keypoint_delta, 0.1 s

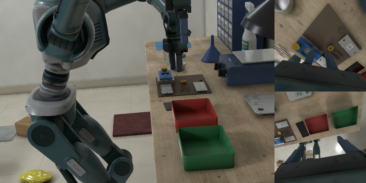R 115 255 1162, 0 100 0, 0 0 -100, 110. L 125 481 1566, 1 100 0, 52 0 -85, 34. Base. Camera 549, -3 34 94, 100 8 0

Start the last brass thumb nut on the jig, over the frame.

R500500500 L511501483518500519482500483
